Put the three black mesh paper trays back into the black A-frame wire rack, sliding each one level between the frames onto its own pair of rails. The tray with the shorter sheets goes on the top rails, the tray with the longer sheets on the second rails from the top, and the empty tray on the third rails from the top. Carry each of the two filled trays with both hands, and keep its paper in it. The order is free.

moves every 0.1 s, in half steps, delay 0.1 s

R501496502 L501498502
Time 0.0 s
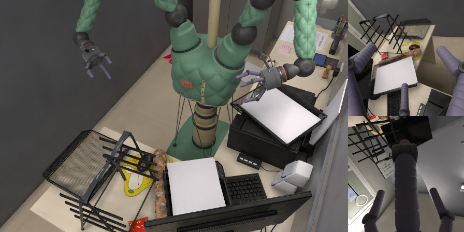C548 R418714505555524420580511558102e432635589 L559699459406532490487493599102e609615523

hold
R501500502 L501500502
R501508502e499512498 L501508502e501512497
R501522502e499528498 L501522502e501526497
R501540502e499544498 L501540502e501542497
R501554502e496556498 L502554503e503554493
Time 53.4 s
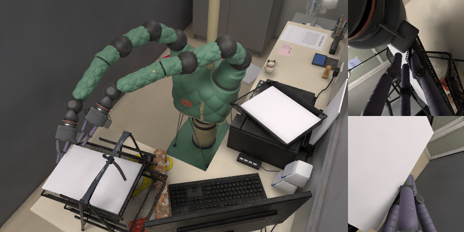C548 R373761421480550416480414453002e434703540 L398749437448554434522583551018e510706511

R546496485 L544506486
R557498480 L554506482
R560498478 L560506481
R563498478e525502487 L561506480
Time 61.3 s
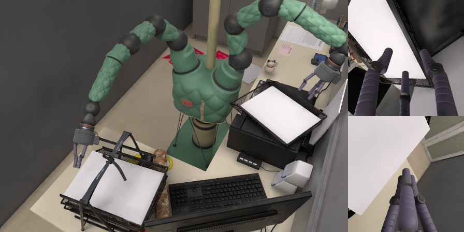C548 R393760416480551416480414453003e444699539 L643736488456589488574544552054e598657540

R488458584504500492500
R500452602506500488517
R515444621509502484500
R533438635512502482506
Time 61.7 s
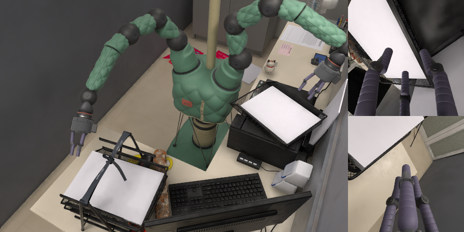C548 R391753428482553417476416451019e443692548 L642736488456589488574544552054e598657540

R553438641514504478500
R576438637517504476506
R596444625518504473500
R613448611519504475505
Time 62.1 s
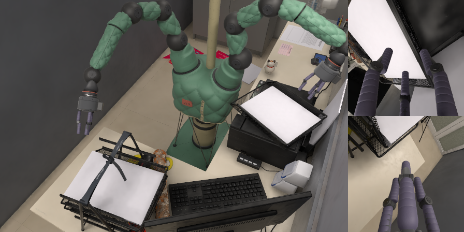C548 R400744450487561422466423446032e448675565 L643736488456589488574544552054e598657540

R631456592519504475500
R646460574519504475506
R663466553519504475500
R675470539519506475505
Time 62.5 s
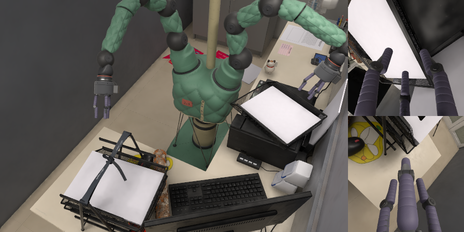C548 R420737464494569428454434440043e456661580 L643736488456589488574544552054e598657540

R683472529520506476500
R685474525520506476504
R686474522520506476500
R686476520520508476500
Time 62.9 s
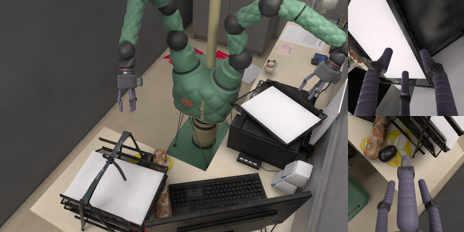C548 R449733469501577436444447436053e465655587 L643736488456589488574544552054e598657540

R687476514520508476500
R688478508521508478500
R688480501521508478500
R689482496521508478500
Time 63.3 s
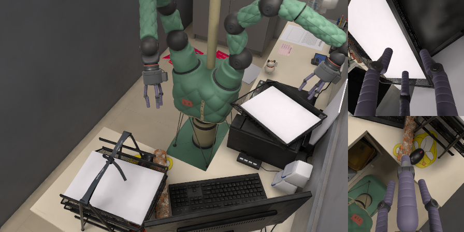C548 R478730470507583445436461434053e471653588 L643736488456589488574544552054e598657540

R690484490521508478500
R689484486520508479500
R690486483521508481500
R691486480522508480500
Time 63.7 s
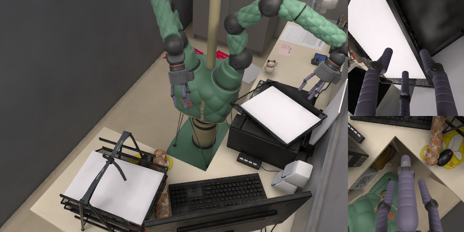C548 R508728468514588454429477434053e477652580 L643736488456589488574544552054e598657540

R691488480522508480500
R689492481524510481500 L499496503
R688500487524510481500
R684510495522510482500
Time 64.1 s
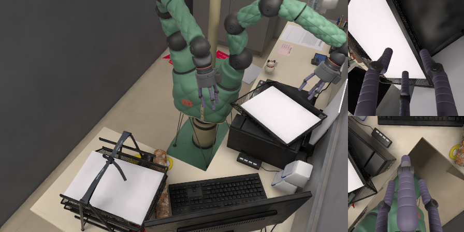C548 R537726465521591465424492436053e488653567 L643736488456589488574544552054e598657540

R671518501520508484500
R653526506519508485500
R629528508517508486500
R606530512515506490500
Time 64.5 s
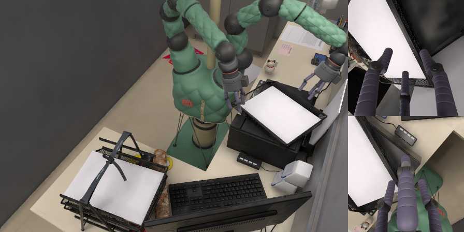C548 R564729464526593474421506440053e502656555 L643736488456589488574544552054e598657540

R580528513512504492500
R557522512507502493500
R533512509504502495500
hold
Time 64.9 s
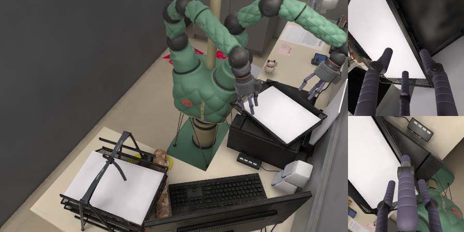C548 R576734466530593480419513442053e510659550 L643736488456589488574544552054e598657540

hold
hold
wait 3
R494498502
R491498501
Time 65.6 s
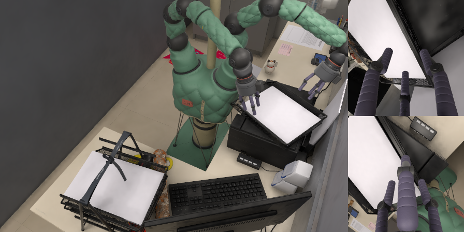C548 R578735466530593480419514443053e511660549 L643736488456589488574544552054e598657540

hold
hold
hold
R499502503 L499502503
R499510503 L499510503
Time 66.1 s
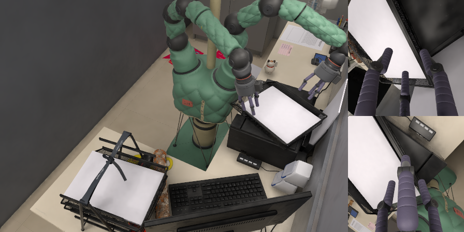C548 R577735466530593480419514443053e511660549 L643736488456589488574544552054e598657540

R499522503 L498522504
R499530503 L497530502
R501538502 L494538502
R504542499 L493542500
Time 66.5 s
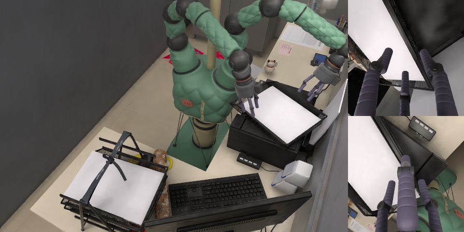C548 R577738466530593480419514443053e511661549 L643739488456589488574544552054e598658539

R506542498 L490540500
R508540497 L487538499
R508534497 L486530500
R506526498 L487524499
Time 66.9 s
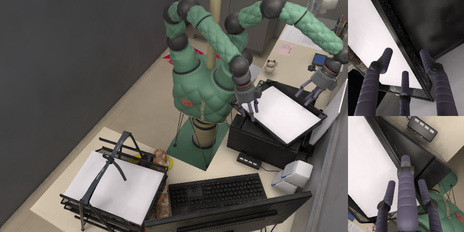C548 R578745465530593480419514443053e512663547 L641746488456589488574544552054e599659539

R504516499 L490516500
R503510501 L491510501
hold
L497500502
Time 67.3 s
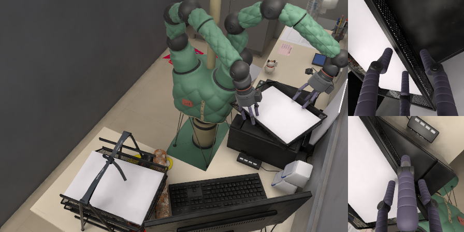C548 R579749465530593480419514443053e513664545 L640749487456589488574544552054e599660539

L499498503
R499498503500500500460 L499498503500500500460
R499498503500500500460 L499498503500500500460
R499498503500500500460 L499496503500500500460
R498496501500500500460 L499496503
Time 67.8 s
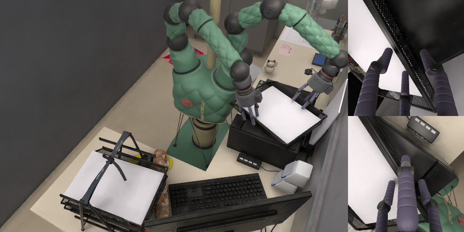C548 R579749464530593480419514443051e513664545 L639750487456589488574544552054e599660539

R498496501500500500462 L499496503500500500460
L499496503500500500473
hold
hold
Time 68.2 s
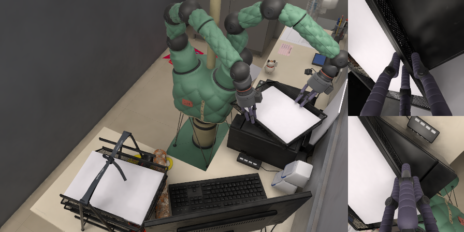C548 R579749464530593480419514443023e514665545 L639750487456589488573544552023e599660539

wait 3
R497494502 L501496504
R495490503 L497492507
R492484506 L494486509
R487476509 L488478511
R479464512 L482466513
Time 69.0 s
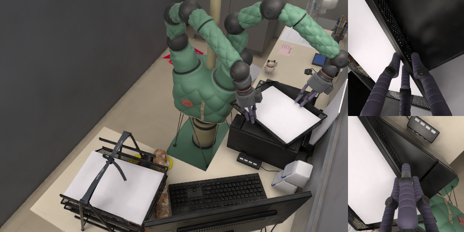C548 R579749464530593480419514443023e513664545 L639750488455589488573544552022e599660539

R475458513 L477458513
R470452513 L476454514
R472454512 L477456513
R478462510 L481462511
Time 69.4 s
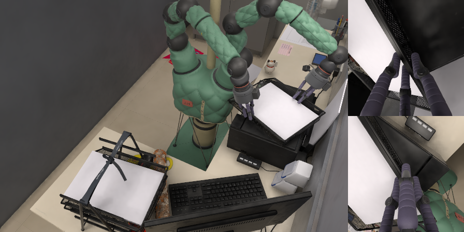C548 R576745466530593480419514443023e511662548 L636745489455589488573544552022e595658542

R481470508 L487472509
hold
L498488504
hold
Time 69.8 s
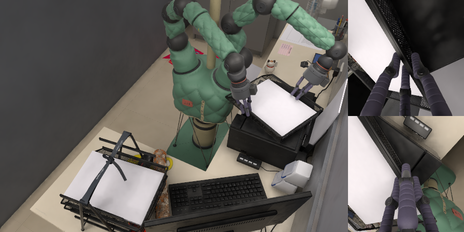C548 R573740467530593480419514443023e508660550 L633741490455589488573544552022e592656544

hold
R493490497 L497490499
R487486492497498499500 L493488493499500498500
R478482479 L482482481
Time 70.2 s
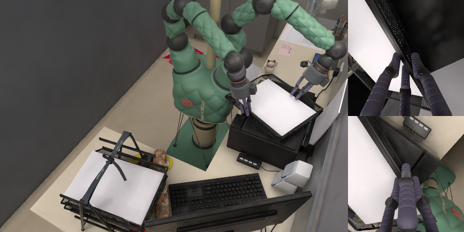C548 R572740467530593480419514443023e508660550 L632740490455589488573544552022e592656544

R466478468496500498500 L471478469498500497500
R453474453 L457474455
R439470443 L443470442
R423468431 L429470432
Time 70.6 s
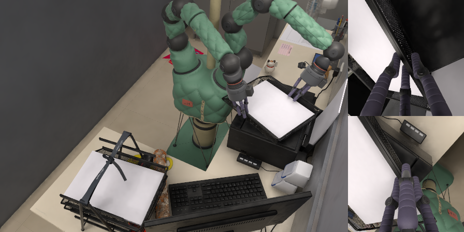C548 R567738461531593480419514443023e506660548 L627738484456589487573544552022e591656546

R413470424497498499500 L416470427e512508521
R399472417 L401474423497498499500e515510521
R388476415497496499500 L389476421
R378478412497494499500 L377480424497496499500
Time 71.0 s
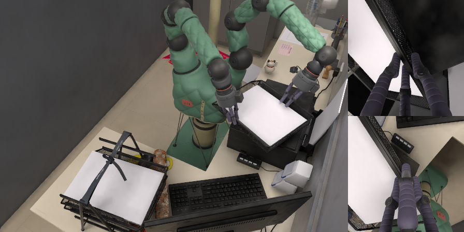C548 R554734449531593480420514442023e502663542 L613735473456589487573544552022e592656550

R372482413497492499500 L370484427498494501500
R365486418497490499500 L362486437498492501500
R362488427497490499500 L357486448498490501500
R356490444499490498500 L351488467498490501500
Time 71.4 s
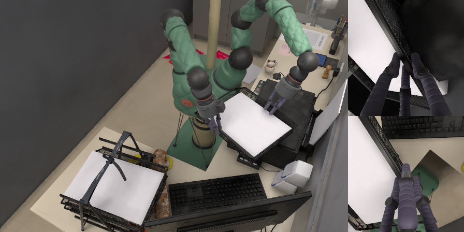C548 R534733435532593481422514439023e495668533 L593734461458589485571543555022e596657552

R355492462497490499500 L348490484498490501500
R352496483498490501500 L347494504499492503500
R353500502498492501500 L348500523499494503500
R355508522498492501500 L349508539499494503500e526528506
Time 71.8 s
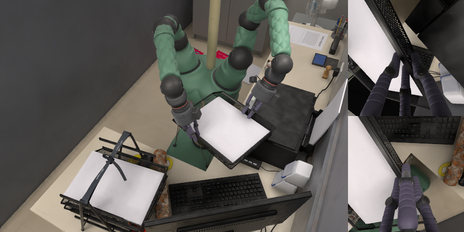C548 R511733429533593483426514435023e486673527 L569734458459589482568543559022e601659554

R355514537 L353514551499496503500
R357520546498494501500 L354520560499496503500
R358526552 L356524563
R361532555500494500500 L359528566501496502500
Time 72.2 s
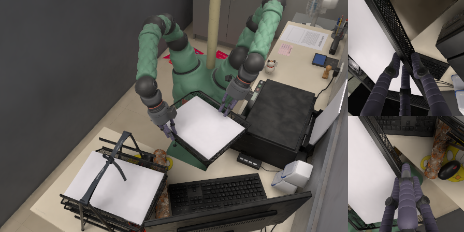C548 R489736434533593483428514432023e475673531 L545737465459589480566544562022e605664555

R360534558 L360530568
R361534559499494498500 L362532571501498502500
R362534561 L361534574499498503500
R365534562498494501500 L363534576499496503500e462518446
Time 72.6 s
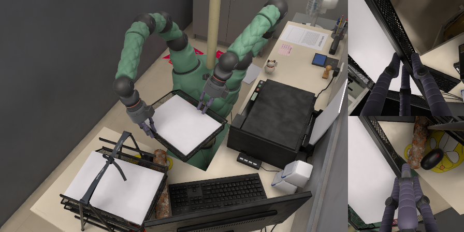C548 R467742442534593484430514430023e464673536 L523743475460589479564544563022e607667549

R365534562498494501500 L363534576e445520445
R364534560498494501500 L363534573501498502500
R363536558 L362536571501498502500
R362538557500496500500 L360538568501498502500
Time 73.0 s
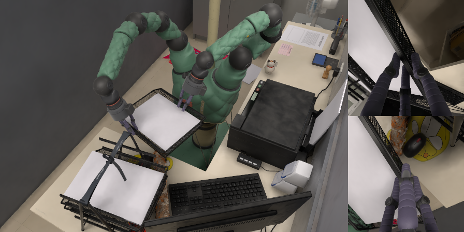C548 R446749452534593485431514429023e454675542 L501749485460589477562544565022e600670541

R361540555500496500500 L360540565501498502500
R362542554498496501500 L362542564
R362544554498496501500 L363546563501498502500
R364546553 L365550562
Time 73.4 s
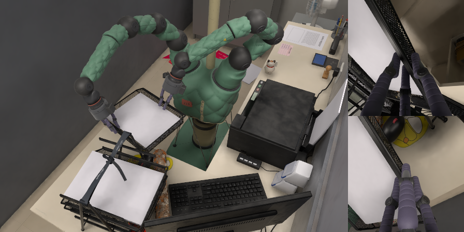C548 R424756460535593486433514427023e445680544 L478757495461589477561544566022e583672534

R367550553 L370554561
R374554553 L376556559e372530491
R381556553 L386558560e376530496
R394556551 L398558556
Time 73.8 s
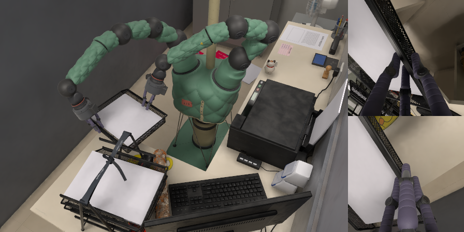C548 R403765468535593486433514427023e435689545 L457766504461589476561544566022e563677531

R407554545 L410558550
R423554536 L428558540
R439556528 L443560530
R455556516 L461560517501502502500
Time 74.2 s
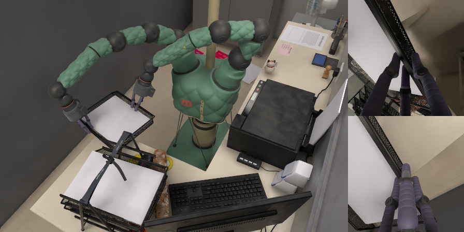C548 R388775475535593486433514427023e428699546 L442776510461589476561544566022e546682532

R468556507498500501500 L474558508
R480552499 L486554500501502502500
R489546495 L495548496
R495538493 L501540497501502502500
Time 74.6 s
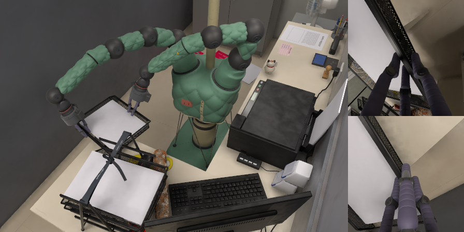C548 R383785477535593486433514427023e425708545 L437786511460589477561544566022e538688532

R499528496 L504530499
R501518497 L506520501
R502512499497498499531 L505512504
R502504499
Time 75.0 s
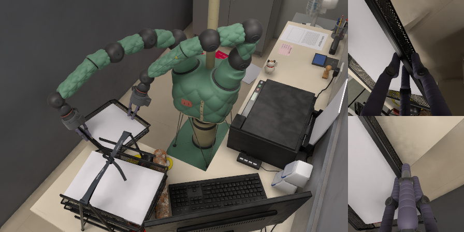C548 R382791476535593486432514428023e424713543 L436792511460589477561545565022e536692531

R502500499 L505500504
R502496499498498501500
hold
R507500500
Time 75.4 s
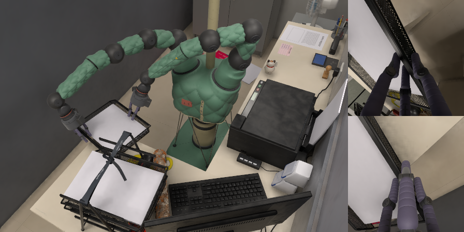C548 R382791476534593485433513427041e424714543 L437792511459588477561545565022e536693531

hold
hold
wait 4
R507496500
hold
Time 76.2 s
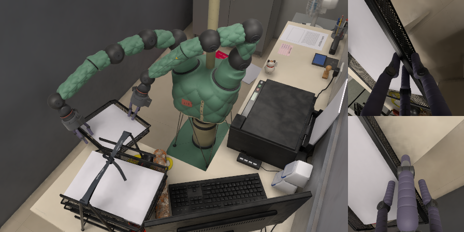C548 R382792476535593485433514427054e424714543 L437792511459588477561545565022e536693531

hold
hold
R504496502
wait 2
R499488503
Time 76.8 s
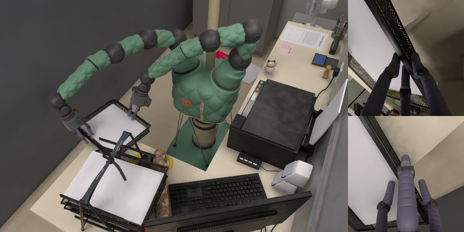C548 R383792476535593485433514427054e424714543 L437792511459588477561545565022e536693531

R498478504
R490462507
R488448511
R489436522498500504500
